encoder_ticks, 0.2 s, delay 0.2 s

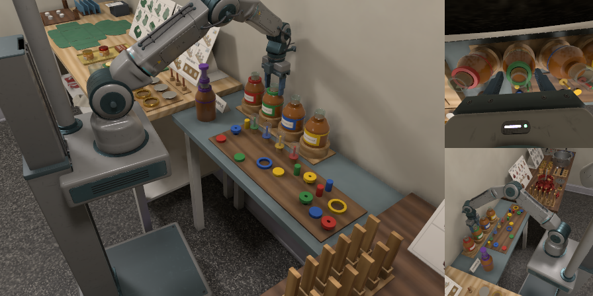R joints 4 54 25 74 -24 56 17, 680 111 161, 1 0 -100, 14 -99 0, 68. Torso joints 552. Base. Camera -25 -903 816, 34 72 -61, 90 -44 -2
2095,2664,2333,2892,1771,2688,2243,68,552,0,0,2048

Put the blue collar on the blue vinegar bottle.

2122,2584,2346,2912,1804,2749,2228,68,552,0,0,2048
